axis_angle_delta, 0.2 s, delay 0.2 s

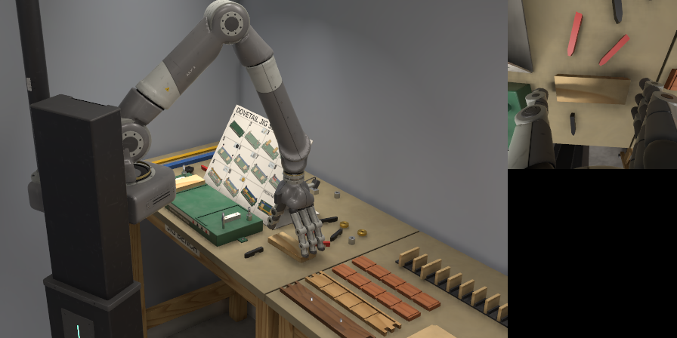R 402 -310 51, 0 0 -100, -35 -94 0, 152, tips 0 -93 176, 30 91 178, 0 91 178, -30 90 178. Base. Camera -1189 -1150 1053, 78 48 -40, 52 -85 0

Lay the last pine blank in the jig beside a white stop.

position: -0.1 0.1 -1.7; rotation: 0.43 0.44 0.79 0.1; thumb: 0.0 0.0 0.0; index: 0.0 0.0 0.0; middle: 0.0 0.0 0.0; ring: 0.0 -0.1 0.0
base: 0.0 0.0 0.0
